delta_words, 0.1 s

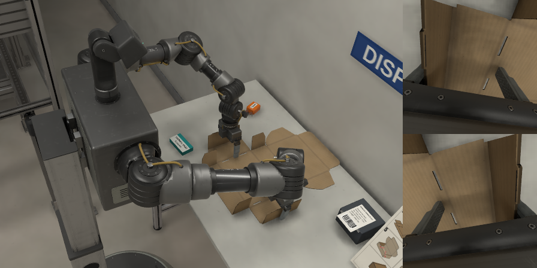R 323 1361 984, -5 100 8, 47 9 -88, 100. L 165 1361 1278, 4 100 -9, 47 -10 -88, 100. Base. Camera 2260, 3 71 70, 100 -4 0

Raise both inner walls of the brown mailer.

R left 1 up 1 tipaway 0 open 3 L left 1 near 1 tipaway 0 B500500500
